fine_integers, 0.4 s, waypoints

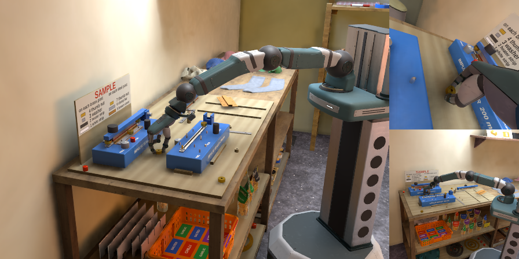R 850 52 28, 0 0 -100, 100 4 0, 9, tips 15 31 124, 15 65 125, 7 44 67. Base. Camera 1187 1494 701, -29 -88 -37, -95 31 1
85002,5187,2787,-21708,-22697,-14,866,1476,3055,12422,1513,6476,12496,684,4367,6673,0,0,0

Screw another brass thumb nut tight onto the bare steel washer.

84792,5637,5037,-21671,-22742,-3,0,1650,4239,12115,1672,5336,12189,685,4369,6324,-10,0,2
